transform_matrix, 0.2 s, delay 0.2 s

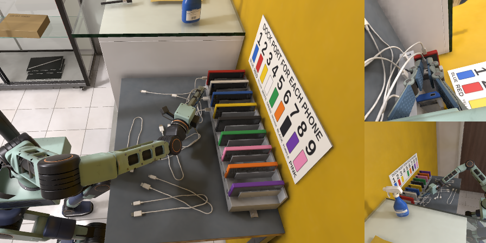R 670 213 90, 50 87 0, 1 0 100, 11. Base. Camera 502 -477 802, 9 61 -79, 99 -10 4
matrix: -0.867 0.008 0.499 0.670 0.499 -0.004 0.867 0.213 0.008 1.000 -0.001 0.090; gripper: 0.011
base: 0.000 0.000 0.000

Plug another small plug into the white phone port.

matrix: -0.866 0.006 0.499 0.673 0.499 -0.001 0.866 0.212 0.006 1.000 -0.002 0.090; gripper: 0.000
